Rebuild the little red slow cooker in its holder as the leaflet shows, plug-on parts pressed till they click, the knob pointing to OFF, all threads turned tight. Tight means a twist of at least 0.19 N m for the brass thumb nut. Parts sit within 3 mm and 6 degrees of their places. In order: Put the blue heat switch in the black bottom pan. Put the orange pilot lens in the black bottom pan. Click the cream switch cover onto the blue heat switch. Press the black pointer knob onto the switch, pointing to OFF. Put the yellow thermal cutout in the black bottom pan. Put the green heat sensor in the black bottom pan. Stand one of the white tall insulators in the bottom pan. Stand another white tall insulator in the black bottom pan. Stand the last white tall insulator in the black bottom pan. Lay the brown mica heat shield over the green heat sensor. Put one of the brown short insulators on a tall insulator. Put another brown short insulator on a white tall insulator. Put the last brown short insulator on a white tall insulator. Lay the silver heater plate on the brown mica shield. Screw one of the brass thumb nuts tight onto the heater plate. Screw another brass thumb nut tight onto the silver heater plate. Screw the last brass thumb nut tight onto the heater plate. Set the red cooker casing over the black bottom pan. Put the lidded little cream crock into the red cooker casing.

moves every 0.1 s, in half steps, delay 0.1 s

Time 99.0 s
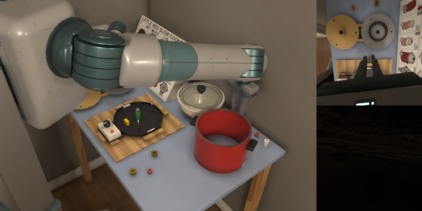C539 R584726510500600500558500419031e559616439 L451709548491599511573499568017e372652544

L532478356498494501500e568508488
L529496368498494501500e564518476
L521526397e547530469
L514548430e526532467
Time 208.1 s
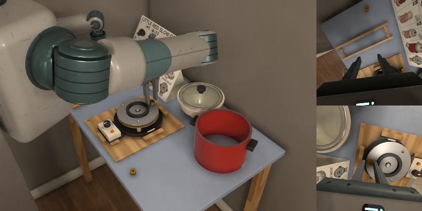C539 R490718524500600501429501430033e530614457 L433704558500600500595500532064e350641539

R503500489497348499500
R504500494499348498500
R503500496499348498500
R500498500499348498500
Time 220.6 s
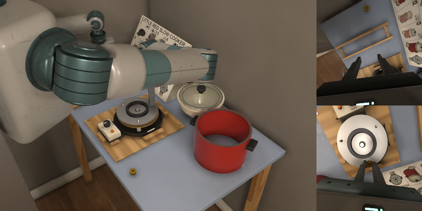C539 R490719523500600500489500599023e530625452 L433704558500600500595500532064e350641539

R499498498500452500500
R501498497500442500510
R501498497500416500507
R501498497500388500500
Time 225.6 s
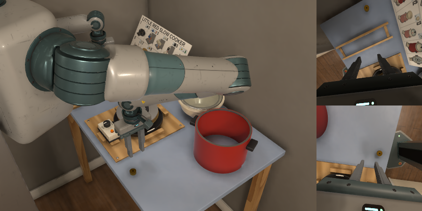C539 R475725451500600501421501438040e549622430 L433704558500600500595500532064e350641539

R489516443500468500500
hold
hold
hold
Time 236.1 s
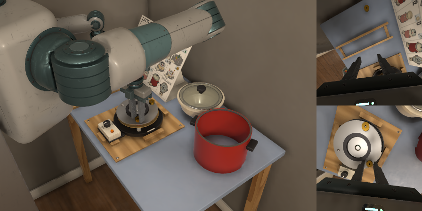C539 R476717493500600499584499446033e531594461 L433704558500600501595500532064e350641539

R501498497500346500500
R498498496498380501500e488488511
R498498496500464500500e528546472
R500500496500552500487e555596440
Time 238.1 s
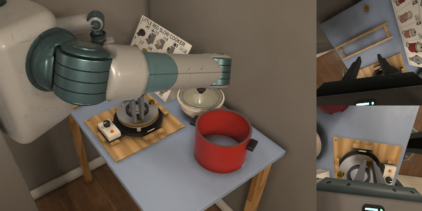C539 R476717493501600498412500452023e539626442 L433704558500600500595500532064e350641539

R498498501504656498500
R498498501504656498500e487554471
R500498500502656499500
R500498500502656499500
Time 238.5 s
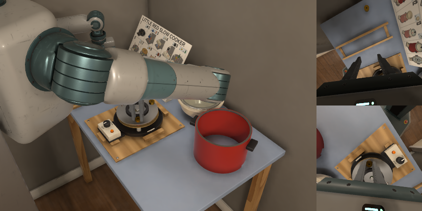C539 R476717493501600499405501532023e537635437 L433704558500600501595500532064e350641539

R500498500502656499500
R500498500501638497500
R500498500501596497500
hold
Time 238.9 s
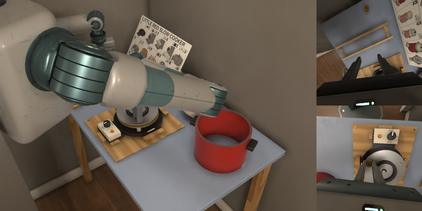C539 R476717493500600499459501591023e534644432 L433704558500600500595500532064e350641539

hold
hold
hold
hold
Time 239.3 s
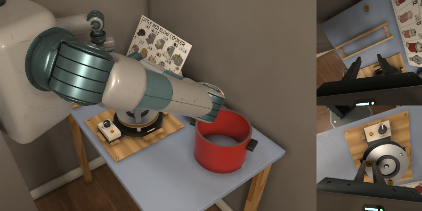C539 R476717493501600499480501598023e533646431 L433704558500600501595500532064e350641539

R502498499501454502510
R502498499501406502500e520458521
R502498499501368502500
R501498497501352502500
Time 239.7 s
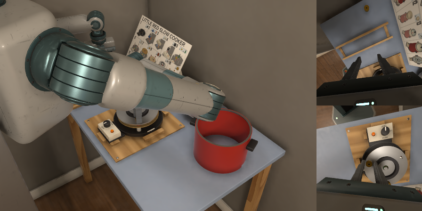C539 R476717493500600499471501596033e534644432 L433704558500600501595500532064e350641539

R500498496499348503500
R500498496498348501500
R498498496498346501500e513440534
R499498498499346503500
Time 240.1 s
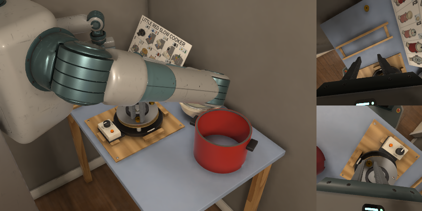C539 R476717493501600499412501548033e537635437 L433704558500600500595500532064e350641539

R501498497499346503500
R501498497499346503500
R501498497499346503500e505444531
R501498497499346503500
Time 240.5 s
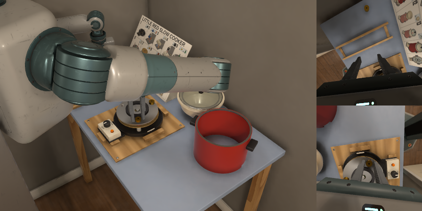C539 R476717493501600499409500458033e538627442 L433704558500600500595500532064e350641539

R501498497499346503500
R501498497498346501500
R501498497498346501500
R501498497498346501500e491450531
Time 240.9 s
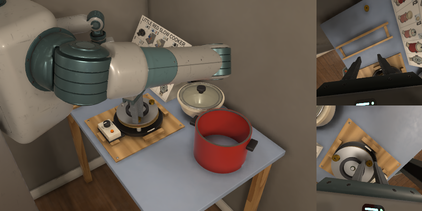C539 R476717493501600499469499405033e539618447 L433704558500600500595500532064e350641539

R501498497499346503500
R501498497499346503500
R501498497499346503500e487450531
R499498498499346503500
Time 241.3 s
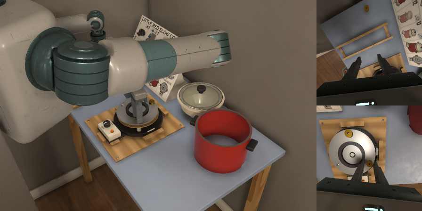C539 R476717493501600499540499408033e538611451 L433704558500600501595500532064e350641539

R499498498498346501500
R501498497498346501500
R501496497500346500500
R500498496501360502500e483458524
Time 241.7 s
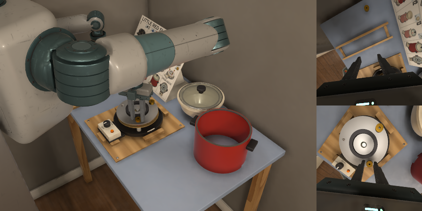C539 R476717494501600499598499478033e535603456 L433704558500600500595500532064e350641539

R500498496500438500500
R500498496500526500486
R501498497500600500500
R501498497500636500500
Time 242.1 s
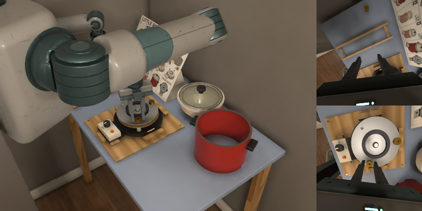C539 R476717493501600499596500528033e534599458 L433704558500600501595500532064e350641539

R501498497502650499500
R498498496502652499500
R498498496502654499500e513546473
R498498496502654499500
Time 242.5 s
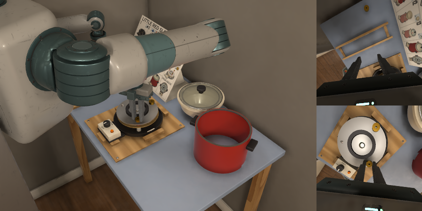C539 R476717493501600499587499451023e536606454 L433704558500600500595500532064e350641539

R498498496500654500500
R499498498500654500500
R499498498502654499500
R497498499502654499500e502548474
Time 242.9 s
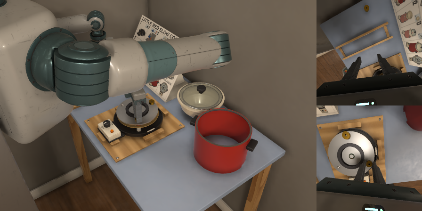C539 R476717493501600499523499403023e538613450 L433704558500600500595500532064e350641539

R497498499502656499500
R497498499502656499500
R497498499502656499500
R497498499504654498500
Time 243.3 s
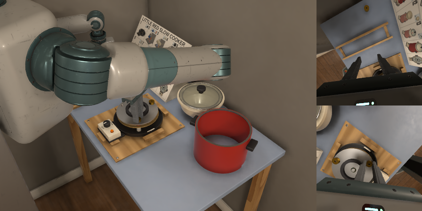C539 R476717493501600498444499417023e539621445 L433704558500600501595500532064e350641539

R498498501504654498500
R498498501504654498500e493552470
R498498501504654498500
R500498500504654498500
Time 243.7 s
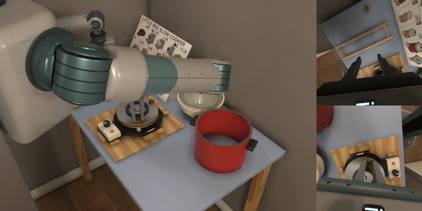C539 R476717493501600498401501486023e538629440 L433704558500600500595500532064e350641539

R500498500502654499500
R500498500502654499500
R500498500502656499500e481556472
R500498500501640497500
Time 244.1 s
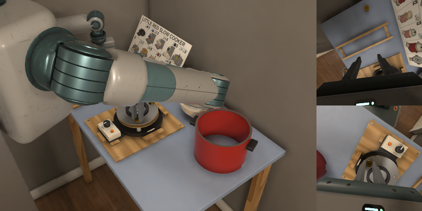C539 R476717493500600499416501555023e536638435 L433704558500600500595500532064e350641539

R500498500502564499500
R500498500502474499510
R500498500500400500500
R500498500500364500500
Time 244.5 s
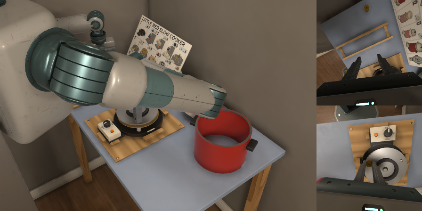C539 R476717493500600499459501591025e534643433 L433704558500600501595500532064e350641539

R501498497499350503500
R501498497499348503500e518438531
R500498496499346503500
R500498496499346503500
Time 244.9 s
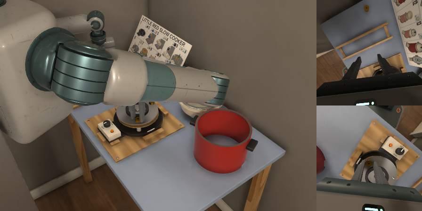C539 R476717494501600499412501548033e537635437 L433704558500600500595500532064e350641539

R501498497499346503500
R501498497498346501500
R501498497498346501500e503444532
R501498497499346503500
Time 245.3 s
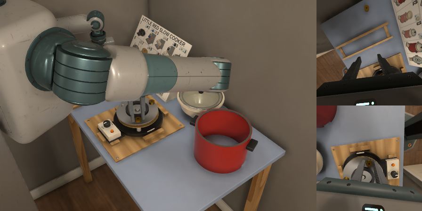C539 R476717493501600499409500458033e539626442 L433704558500600501595500532064e350641539

R501496497499346503500
R501498497499346503500
R500498496499346503500e496446531
R501498497498346501500
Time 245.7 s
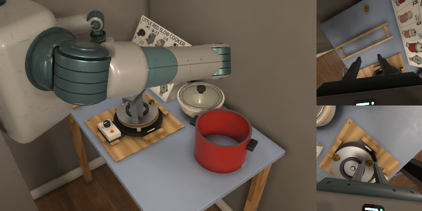C539 R476717493501600499469499405033e539618447 L433704558500600500595500532064e350641539

R501498497498346501500
R501498497498346501500
R501498497498346501500
R501498497499346503500
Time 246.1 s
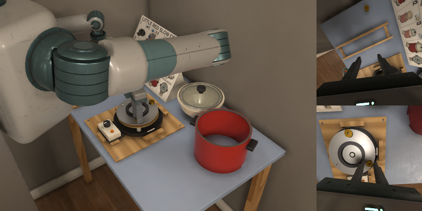C539 R476717493501600499540499409033e537610452 L433704558500600500595500532064e350641539

R501498497499346503500e485452528
R500498496499346503500
R501496497500346500500
R501498497500354500500
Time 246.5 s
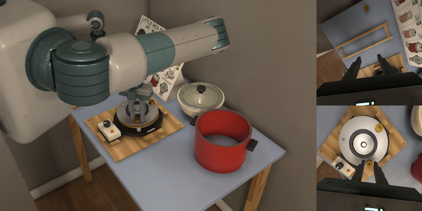C539 R476717493500600499598500478033e535603456 L433704558500600501595500532064e350641539

R501498497500392500500
R501498497498436501500
R501498497
hold
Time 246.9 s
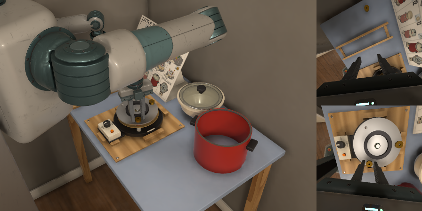C539 R476717493501600499592500538033e533598459 L433704558500600500595500532064e350641539

hold
hold
R501498497502546499486
R501498497502592499500
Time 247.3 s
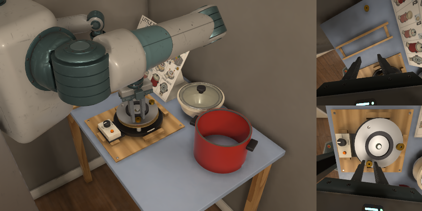C539 R476717493501600499589500545033e533598459 L433704558500600500595500532064e350641539

R500498496502630499500e516536478
R500498496502646499500
R500498496502652499500
R498498496500654500500
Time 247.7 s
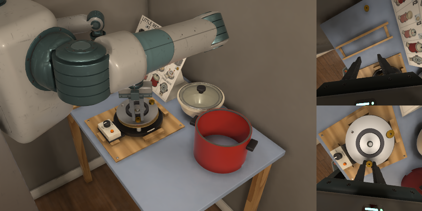C539 R476717494501600499600499501023e535602456 L433704558500600500595500532064e350641539

R498498496500654500500
R498498496500654500500e510546475
R498498496502654499500
R496498497502654499500
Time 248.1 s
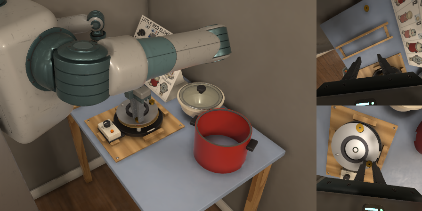C539 R476717493501600499561499420023e537609452 L433704558500600501595500532064e350641539

R496498497502656499500
R496498497502656499500
R497498499503654501500e503550471
R497498499503654501500
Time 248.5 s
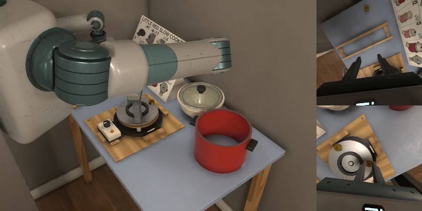C539 R476717493501600499482499402023e539617448 L433704558500600500595500532064e350641539

R497498499502654499500
R497498499502654499500
R498498501504654498500
R498498501504654498500
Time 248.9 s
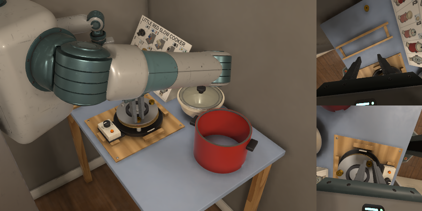C539 R476717493501600498415500447023e539625443 L433704558500600501595500532064e350641539

R498498501504656498500e490552471
R498498501502656499500
R498498501502656499500
R500498500502654499500
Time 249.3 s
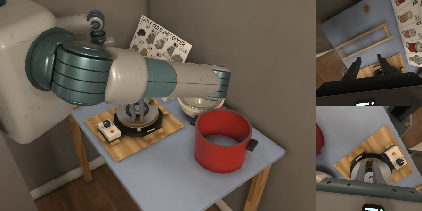C539 R476717493501600499404501527023e538633438 L433704558500600501595500532064e350641539

R500498500503654496500
R500498500501640497500
R500498500502562499500
R500498500500474500510e505486509
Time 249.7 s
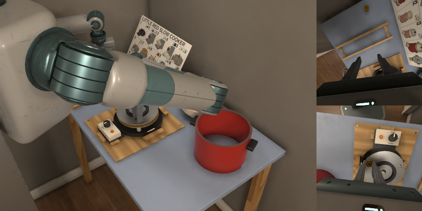C539 R476717493501600499454501589023e535642433 L433704558500600500595500532064e350641539

R500498500501400502500
R502498499501364502500
R501500497501352502500
R501498497499348503500e517438534
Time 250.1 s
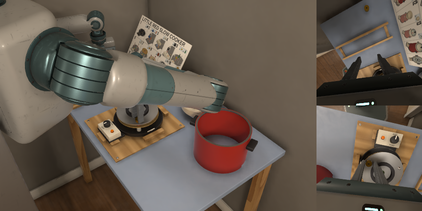C539 R476717493501600499431501572033e536639435 L433704558500600500595500532064e350641539

R501498497498346501500
R501496497498346501500
R501498497499346503500
R501498497499346503500
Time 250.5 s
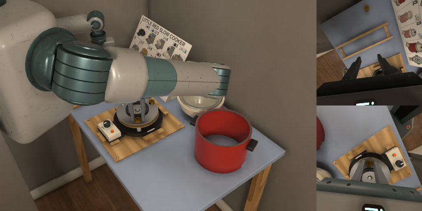C539 R476717493501600499400501498033e538630440 L433704558500600501595500532064e350641539

R501498497499346503500
R498498496499346503500e500446531
R499498498499346503500
R501498497498346501500
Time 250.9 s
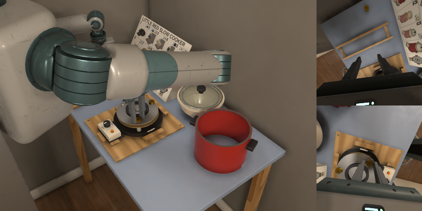C539 R476717493501600499434500425033e539622445 L433704558500600501595500532064e350641539

R501498497498346501500
R500498496498346501500e491450531
R501498497499346503500
R501498497499346503500
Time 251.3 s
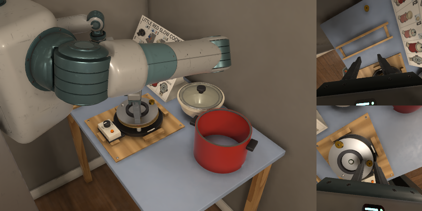C539 R476717493501600499510499401033e538614449 L433704558500600501595500532064e350641539

R501498497499346503500
R501498497498346501500e486452530
R501498497498346501500
R501498497498346501500
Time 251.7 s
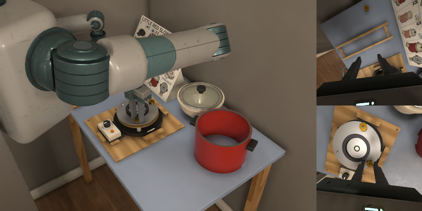C539 R476717493500600499580499440033e537607454 L433704558500600501595500532064e350641539

R499496498499346503500e482454527
R501496497501360502500
R501498497500438500500
R500498496500526500486
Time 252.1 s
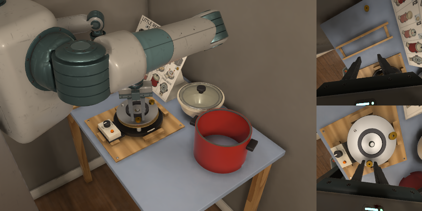C539 R476717493500600499600500509033e534599458 L433704558500600500595500532064e350641539

R501498497500600500500
R501498497502634499500e514536479
R501500497501648497500
R500500496501652497500
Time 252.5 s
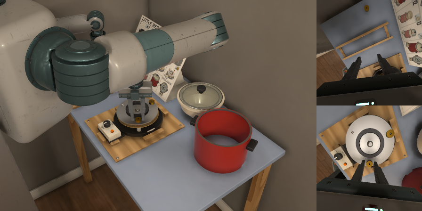C539 R476717493500600499600500500033e535602456 L433704558500600500595500532064e350641539

R501498497502652499500
R501498497502654499500
R499498498502654499500
R499498498502654499500e509546473
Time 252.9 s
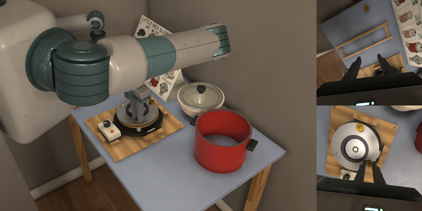C539 R476717493501600499569499427023e537609452 L433704558500600500595500532064e350641539

R499498498502654499500
R499498498502654499500
R499498498502654499500
R499498498502654499500
